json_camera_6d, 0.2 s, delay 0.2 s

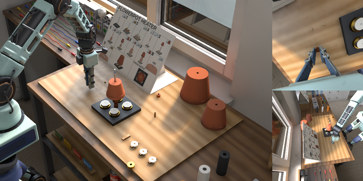R -219 -36 1922, 0 78 62, 56 52 -65, 17. Base. Camera 1217, 0 -78 -62
{"arm": {"position": [-0.219, -0.036, 1.922], "rotation": [0.830, -0.349, 0.436, 0.558, 0.517, -0.649], "gripper": 0.017}, "base": [0.000, 0.000, 0.000]}

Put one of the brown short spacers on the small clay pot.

{"arm": {"position": [-0.195, -0.067, 1.862], "rotation": [0.829, -0.347, 0.438, 0.559, 0.515, -0.650], "gripper": 0.007}, "base": [0.000, 0.000, 0.000]}
